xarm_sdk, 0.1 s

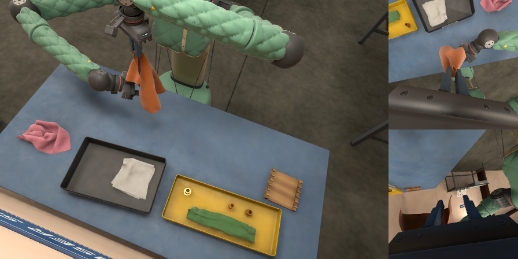R 593 44 196, -45 79 -41, -87 -50 0, 46. L 652 48 482, 4 -1 -100, -44 -90 -1, 11. Base. Camera 1150 373 1089, -45 -8 -89, -35 93 9
right.set_servo_cartesian([592.8, 44.0, 196.4, -179.8, 65.9, -59.9])
right.set_gripper_position(357)
left.set_servo_cartesian([651.9, 48.2, 481.7, -179.5, -2.1, -26.0])
left.set_gripper_position(84)
base.move(0.0, 0.0, 0.0)

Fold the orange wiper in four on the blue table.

right.set_servo_cartesian([587.8, 53.9, 192.1, -179.6, 65.9, -59.7])
left.set_servo_cartesian([651.9, 48.2, 481.7, -179.5, -2.1, -25.9])
left.set_gripper_position(48)
